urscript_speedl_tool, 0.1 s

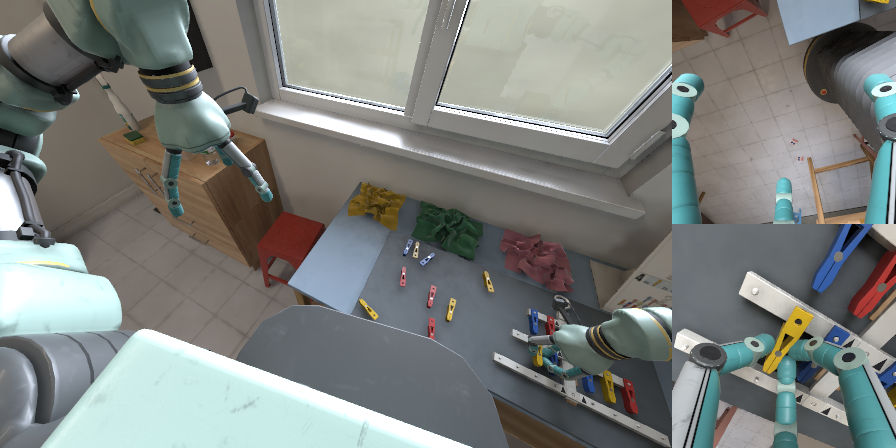R 517 644 111, -7 100 3, 87 8 -48, 11, tips 0 -18 146, 9 8 144, -8 8 144. L -199 260 309, 0 100 0, 96 0 -28, 142, tips 0 82 147, 71 -41 147, -71 -41 147. Base. Camera 679, 0 76 65, 100 0 0

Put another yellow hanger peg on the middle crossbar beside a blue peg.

speedl(in_tool([0.002, -0.003, 0.022, 0.00, 0.00, 0.00]), a=5) # right
rq_move(254) # right
set_thumb([0.000, 0.000, 0.000]) # right
set_index([0.000, 0.000, 0.000]) # right
set_middle([0.000, 0.000, 0.000]) # right
speedl(in_tool([0.000, 0.000, 0.000, 0.00, 0.00, 0.00]), a=5) # left
rq_move(0) # left
set_thumb([0.000, 0.000, 0.000]) # left
set_index([0.000, 0.000, 0.000]) # left
set_middle([0.000, 0.000, 0.000]) # left
set_base([0.000, 0.000, 0.00])
